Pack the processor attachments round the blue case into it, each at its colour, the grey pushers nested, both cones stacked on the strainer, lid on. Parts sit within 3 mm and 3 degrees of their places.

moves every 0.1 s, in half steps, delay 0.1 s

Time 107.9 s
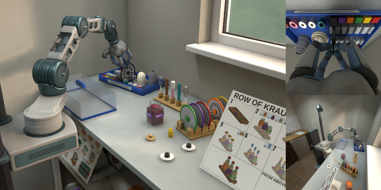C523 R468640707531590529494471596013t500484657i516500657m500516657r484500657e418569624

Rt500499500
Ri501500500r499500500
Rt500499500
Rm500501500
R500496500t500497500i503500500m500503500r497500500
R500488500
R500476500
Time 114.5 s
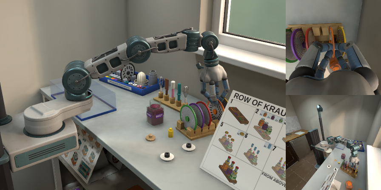C523 R572639574518598499593482467011t500486658i515500658m500516658r485500657e488581568

Rt500506498i493500497m500495498r504500498
Rt500508496i488500494m500490495r508500495
Rt500508496i487500494m500488494r510500494
R500498500
R500488500
R500474500
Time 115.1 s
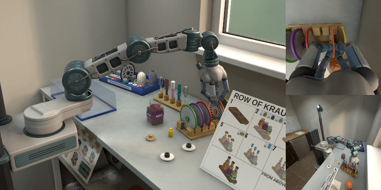C523 R572639574518598499593483467008t500488657i513500657m500514657r488500657e488581568

R500458500
R498450501
R484460509498496501500
R466474522498488501500
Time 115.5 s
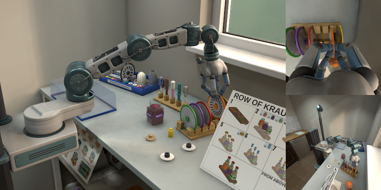C523 R572631574518598499593482467007t500488657i513500657m500514657r488500657e489578567

R444478541496480500500
R426478554493474499500
R415480559492470497500e406450550
R411482561492468497500e404454546
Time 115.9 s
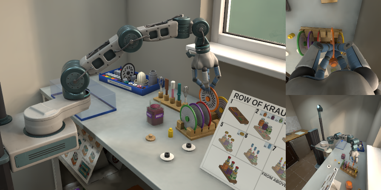C523 R561626582519598499596481481007t500488657i513500657m500514657r487500657e478569574

R410480563492468497500e404456540
R412482562492468497500
R411484561492468497500
R410484563494468496500
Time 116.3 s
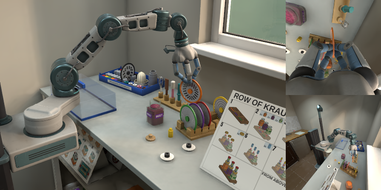C523 R542622595522597499597478505007t500488657i513500657m500514657r487500657e457560582

R412484562493468494500
R412484562493468494500
R412486562494470496500
R412486562494470496500
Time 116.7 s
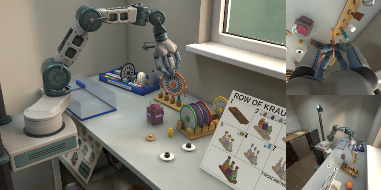C523 R523619609527596500592474530007t500488657i513500657m500514657r487500657e437552587

R413488564495468494500
R411488565495468494500
R413488564495468494500e429490508
R416492567495468494500e433494508
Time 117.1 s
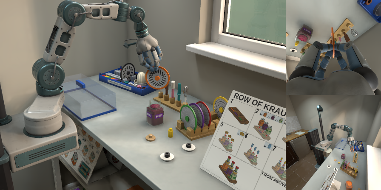C523 R504616622531595503581472551007t500488657i513500657m500514657r487500657e420547588

R418496571496466495500e442496509
R422498575496466495500e451496509
R428496577497468495500
R429492581497468495500
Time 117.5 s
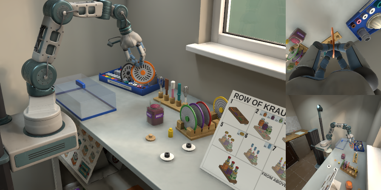C523 R487615638534594508565470570007t500488657i513500657m500514657r487500657e407546590

R429488581499468494500
R428484579501470493500
R428482579501470493500
R429484581501468493500
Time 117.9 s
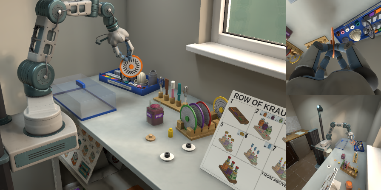C523 R472613655536592516545468583007t500488657i513500657m500514657r487500657e400546593

R435490583503468492500
R438494586504470494500
R445500591504470494500e485520535
R453510594503472492500e492526545
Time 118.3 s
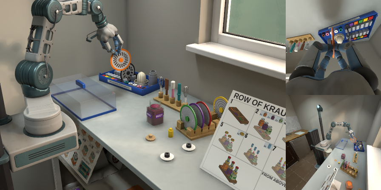C523 R457610673536590525523465591007t500488657i513500657m500514657r487500657e396547597

R465522597503474492500
R481532599504476494500
R500544597504480494500
R513552591502484495500
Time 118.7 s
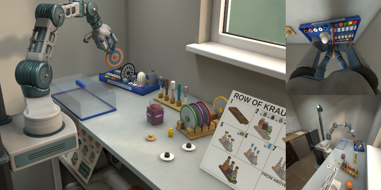C523 R450615694535588533503464593007t500488657i513500657m500514657r487500657e396554608

R528558580501490497500
R536558569501494497500
R533544549
R522530529502498499500
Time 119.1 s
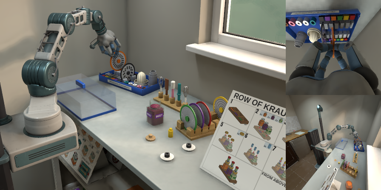C523 R454626712534587535495464593007t500488657i513500657m500514657r487500657e404566623

R515514513
R510506507
Ri489499494m501491495r509499495
Ri489499494m501491495r509499495
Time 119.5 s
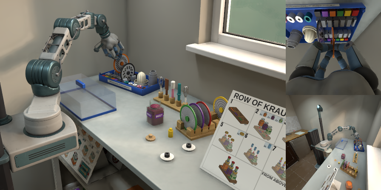C523 R457631716534587536494464593007t500488657i513500657m500514657r487500657e408571627

R502500499i489499494m501491495r509499495
Ri489499494m501491495r509499495
Ri489499494m501491495r509499495
Ri489499494m501491495r509499495
Ri489499495m501491496r509499496
Ri489499495m501491496r509499496
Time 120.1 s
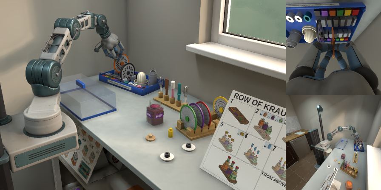C523 R457631716534587536494464593007t500488657i513500657m500514657r487500657e408572627

R500502500i489499495m501491496r509499496
R503512501503494503500i489499494m501491495r509499495
R504522500507490506500i489499494m501491495r509499495
R505524497i489498494m501491495r509498495
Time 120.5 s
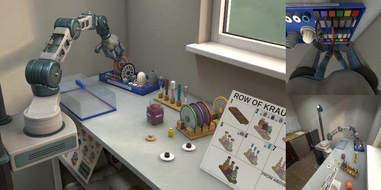C523 R458633717532586538492462592007t500488657i513500657m500514657r487500657e408571626

R499522498i489498494m501491495r509498495
R498526501501498502500i489498495m501491496r509498495
R502528499i489498495m501491496r509498495e499514503
R503528497i489498495m501491496r509498495e497514503
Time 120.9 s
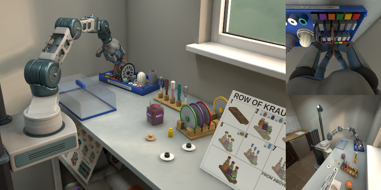C523 R458638717530586541490460591007t500488657i513500657m500514657r488500657e410571625

R498526501i489498494m501491495r509498495e499508503
R500516500i489498494m501491495r509498495
Ri489498494m501491495r509498495
Ri489498494m501491495r509498495
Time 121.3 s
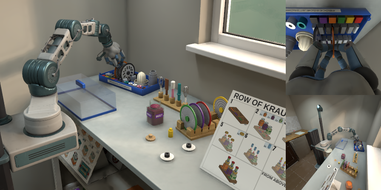C523 R458643717530586541490460591007t500488657i513500657m500514657r487500657e410573625

Ri489498495m501491496r509498495
R500500500t500505498i492499496m501494497r507499496
Rt500502499i497500499m500498499r502500499
Rt500499500i501500500m500501500r499500500
Rt500497500i503500500m500503500r497500500
Rt500497500i503500500m500503500r497500500
hold
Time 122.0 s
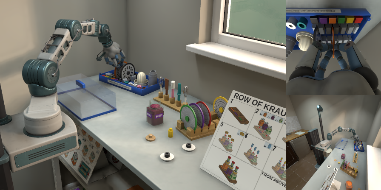C523 R458643717530586541490460591011t500485657i515500658m500516657r485500657e410573625

Rt500498500
R500500500t500499500m500499500
Rt500499500i501500500m500499500r499500500
Rt500499500m500500501
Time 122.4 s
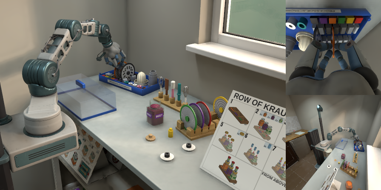C523 R458643717530586541490460591015t500483658i517500658m500517657r484500657e410573625

Rm500501500
Rm500501500
hold
R500498500t500497500i503500500m500503500r497500501
R500488500
R500474500
R500458500r498500500
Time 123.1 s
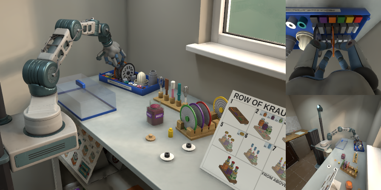C523 R458641717530586541490460591021t500480657i520500658m500520657r481500658e410572625

R503448497
R514436487499508503500
R525430473500516504500
R541434455501524506500
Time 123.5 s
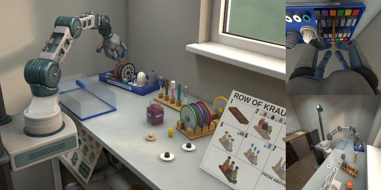C523 R459629715530587540494460592022t500480658i520500658m500520657r480500658e410569624

R555442437500530509500
R564456424499532512500
R571470419499534512500e523482469
R573484418500534509500
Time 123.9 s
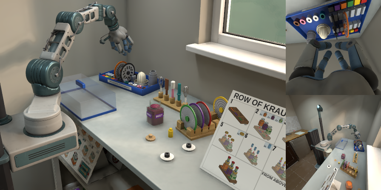C523 R472618701532589533516460590022t500480658i520500658m500520657r480500657e414563618

R570492417500532509500
R574500416500532509500
R575504415499532507500
R572506417501530506500
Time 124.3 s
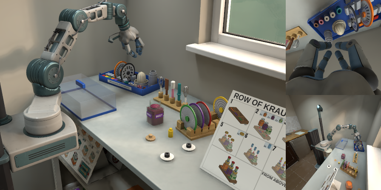C523 R487617683534591526540462583022t500480658i520500658m500520657r480500657e419559611

R571508415502530508500
R571508415502530508500e532500474
R572510417502530508500e536504477
R571512419503530507500e537506476
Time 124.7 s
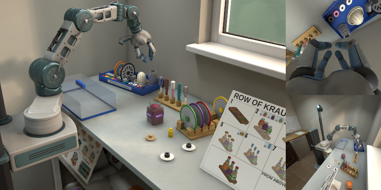C523 R502619665533592519560464571022t500480658i520500658m500520657r480500657e426558605

R574512418503530505500e541502475
R574510416503530505500e544502476
R573510418505530506500e547506474
R572510417505530506500
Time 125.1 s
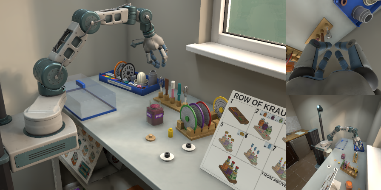C523 R518621647533593514576465555022t500480658i520500658m500520657r480500657e434558600

R574510416505530506500
R574510418505532506500
R574510418504532505500
R573508418506532504500
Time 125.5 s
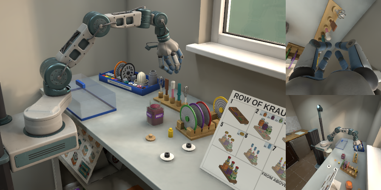C523 R534623629531594510588467535022t500480658i520500658m500520657r480500657e446560594

R573508418506532504500
R574508416506530504500
R574508418508530503500e562528463
R574506418508532503500
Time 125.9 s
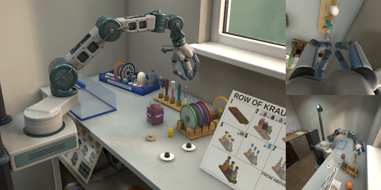C523 R549625611530595507594469512022t500480658i520500658m500520657r480500657e459563587

R573506418508532503500
R575508419508532503500
R575506419508530503500
R573506420508528503500
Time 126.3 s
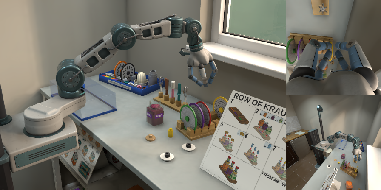C523 R565626593529596505595472487022t500480658i520500658m500520657r480500657e474570578

R570506426507528501500
R553504443506522499500
R536502464504514500500
R518498483
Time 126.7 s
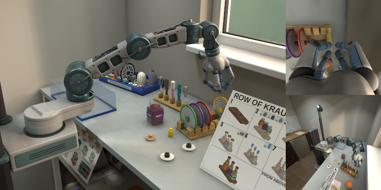C523 R578628579528596504592475469022t500480658i520500658m500520657r480500657e488577567

R509500491502502499500
hold
hold
hold
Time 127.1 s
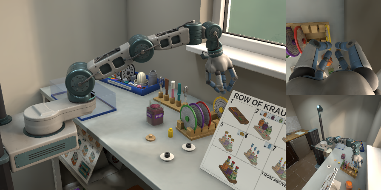C523 R580627578528596505591475467022t500480658i520500658m500520657r480500657e491579564

R501516502500502500500t500498500i502500500m500502500r498500500
R499532503500504500500
R499542503500504500500e495516513
R500540500e496516511
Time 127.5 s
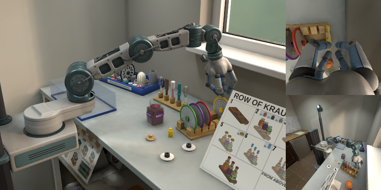C523 R580632578528596504590475465025t500478658i522500658m500522657r478500658e491579565

R500536500
R500530500
R499518498
R500506500
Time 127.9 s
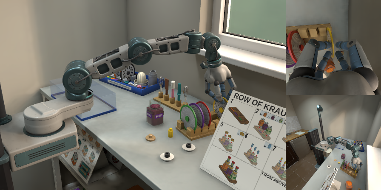C523 R580639578528596504590475465026t500478658i522500658m500522657r478500658e490582566

hold
hold
Rt500505500i494500500m500495500r505500500
hold
Rt500505500m500495500r505500500
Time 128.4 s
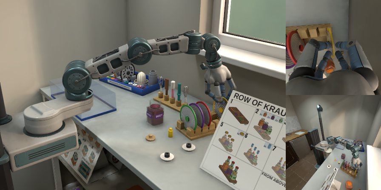C523 R580640578529596504590475465022t500480658i520500658m500520658r479500658e490582566

Rt500505500i494500500m500495500r505500500
Rt500505500i494500500m500495500r505500500
Rt500506500i494500500m500495500r505500500
Rt500500499i499500499m500500499r506500499
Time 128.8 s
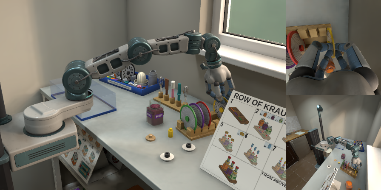C523 R580639578529596504590475465012t500485658i514500658m500516658r485500658e490582567

Rt500503498i495500497m500495497r504500498
Rt500506496i490500494m500490494r507500495
Rt500509496i486500493m500487494r510500494
R500492500i488500494
R500480500m500489495
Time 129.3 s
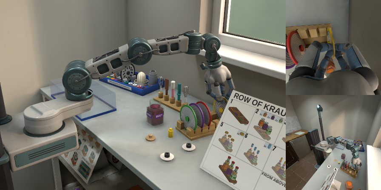C523 R580640578528596504590475465010t500486657i513500657m500515657r487500657e490582566

R500466500
R500454500
R491452504498498501500
R476456511497494499500
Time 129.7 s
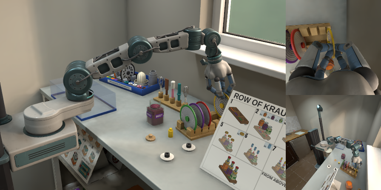C523 R580633578529596504590475465009t500486657i513500657m500514657r487500657e490580566

R455458521495486498500
R431454532493480499500
R415450539490476498500
R407450543489472496500e405448543
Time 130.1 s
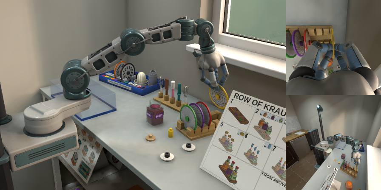C523 R571624582529596504593473474008t500486657i512500657m500513657r487500657e481572570

R404452544488470497500
R406456545488470497500
R405460548489472496500
R404464550489472496500
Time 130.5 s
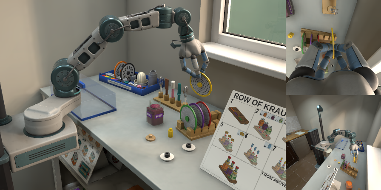C523 R551614592532595503595468497008t500486657i512500657m500513657r487500657e460560578

R403468553488470497500
R407474556489468496500
R409482561489468496500
R411490569490468493500
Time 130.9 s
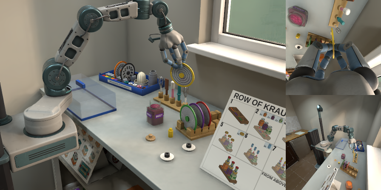C523 R531607603535594504591465520008t500486657i512500657m500513657r487500657e439552583

R416502576490470493500
R421510578490470493500e430496521
R426514582493470494500
R427516586495472494500
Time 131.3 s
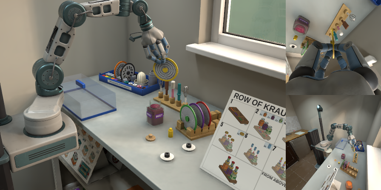C523 R513607619539592506582462543008t500486657i512500657m500513657r487500657e422548587

R430514587495472494500
R430510587495472494500
R429504585496472491500
R428500583498472490500
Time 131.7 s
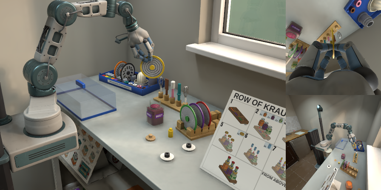C523 R498609637542590511569461561008t500486657i512500657m500513657r487500657e411548591

R426494582498474492500
R426490582498474492500
R426488582499472489500e459506517
R426488582499472489500
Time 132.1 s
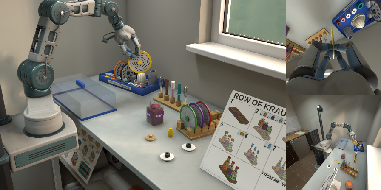C523 R482609655545588518553458574008t500486657i512500657m500513657r487500657e403547594

R426488582500474491500
R428490583500474491500
R428492583501472488500i489499495m500491496r510499495
R429494585501472488500i489499495r510499495
